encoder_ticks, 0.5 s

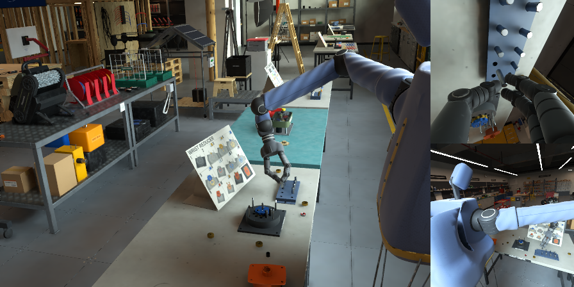R joints 109 68 -133 97 -76 34 -70, 555 -539 92, -37 38 -85, -93 -12 35, 1, tips 0 -12 177, 15 14 179, -15 8 177. Torso joints 778. Base. Camera 282 1134 871, 31 -89 -33, -95 -31 -5
3287,2826,539,3150,1187,2432,1252,1,0,-12,177,15,14,179,-15,8,177,778,0,0,2048

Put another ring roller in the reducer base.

3302,2824,536,3157,1175,2435,1247,0,0,-8,174,15,8,177,-15,8,178,777,0,0,2048
